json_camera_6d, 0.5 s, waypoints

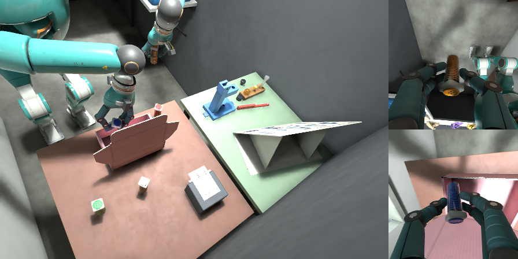R -255 -16 683, -42 66 62, 71 -19 68, 21, tips 0 -19 145, 12 20 146, -12 19 146. L -157 -297 851, -37 24 90, -79 42 -44, 21, tips 0 19 145, 12 -20 146, -12 -18 146. Base. Camera 727, 23 -52 -82
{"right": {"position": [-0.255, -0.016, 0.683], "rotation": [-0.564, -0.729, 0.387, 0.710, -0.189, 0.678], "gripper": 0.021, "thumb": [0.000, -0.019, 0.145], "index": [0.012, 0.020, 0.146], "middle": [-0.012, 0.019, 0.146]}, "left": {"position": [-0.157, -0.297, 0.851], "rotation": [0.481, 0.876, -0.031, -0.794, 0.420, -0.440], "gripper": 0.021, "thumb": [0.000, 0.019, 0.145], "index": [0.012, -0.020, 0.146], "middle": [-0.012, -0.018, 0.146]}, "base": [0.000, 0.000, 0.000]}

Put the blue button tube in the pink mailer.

{"right": {"position": [-0.262, 0.026, 0.735], "rotation": [-0.557, -0.730, 0.396, 0.713, -0.175, 0.679], "gripper": 0.006, "thumb": [0.000, -0.012, 0.143], "index": [0.012, 0.014, 0.145], "middle": [-0.012, 0.014, 0.145]}, "left": {"position": [-0.157, -0.297, 0.851], "rotation": [0.481, 0.876, -0.031, -0.793, 0.420, -0.441], "gripper": 0.005, "thumb": [0.000, 0.015, 0.144], "index": [0.012, -0.016, 0.145], "middle": [-0.012, -0.017, 0.146]}, "base": [0.000, 0.000, 0.000]}
